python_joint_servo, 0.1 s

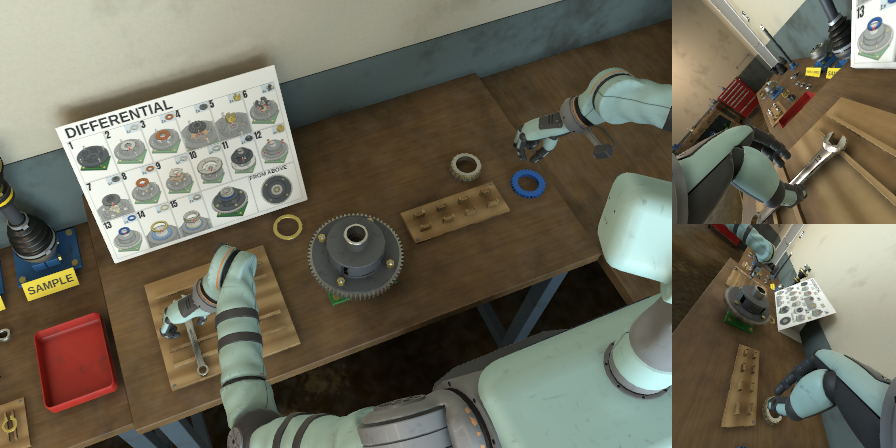R joints 52 72 -56 106 105 -55 0, 473 -229 203, 0 0 -100, 58 82 0, 0, tips 12 30 105, 13 48 106, 5 37 63. L joints 23 35 -14 79 40 -122 141, 464 462 43, 2 7 -100, 0 -100 -7, 34, tips 13 -17 105, 18 -65 106, 3 -63 105. Torso joints 329. Base. Camera -87 366 1180, 49 -18 -85, -37 -93 -1
right.servo_j([0.915, 1.263, -0.970, 1.854, 1.829, -0.962, -0.001])
right.gripper.move(0.000)
right.move_thumb(0.012, 0.030, 0.105)
right.move_index(0.013, 0.048, 0.106)
right.move_middle(0.005, 0.037, 0.063)
left.servo_j([0.406, 0.606, -0.249, 1.381, 0.692, -2.136, 2.459])
left.gripper.move(0.034)
left.move_thumb(0.013, -0.017, 0.105)
left.move_index(0.018, -0.065, 0.106)
left.move_middle(0.003, -0.063, 0.105)
torso.move(0.329)
base.move(0.000, 0.000, 0.000)

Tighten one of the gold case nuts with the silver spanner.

right.servo_j([0.915, 1.264, -0.969, 1.854, 1.830, -0.963, 0.000])
right.move_thumb(0.013, 0.031, 0.104)
right.move_index(0.013, 0.048, 0.105)
left.servo_j([0.409, 0.616, -0.265, 1.379, 0.706, -2.135, 2.471])
left.gripper.move(0.030)
left.move_index(0.018, -0.061, 0.106)
left.move_middle(0.003, -0.060, 0.105)
